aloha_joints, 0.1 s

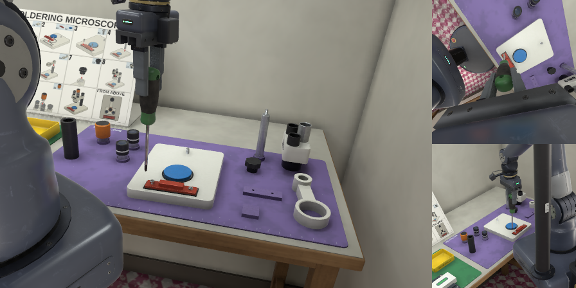R joints -12 16 112 0 52 -88, 370 64 1004, 0 0 -100, 99 16 0, 31. Torso joints 547. Base. Camera -58 -331 1177, 78 46 -43, 54 -84 9
[-0.201, 0.282, 1.962, 0.000, 0.902, -1.528, 0.28, 0.547, 0.000, 0.000, 0.000]

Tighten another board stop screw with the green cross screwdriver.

[-0.204, 0.276, 1.966, 0.003, 0.896, -1.972, 0.19, 0.547, 0.000, 0.000, 0.000]
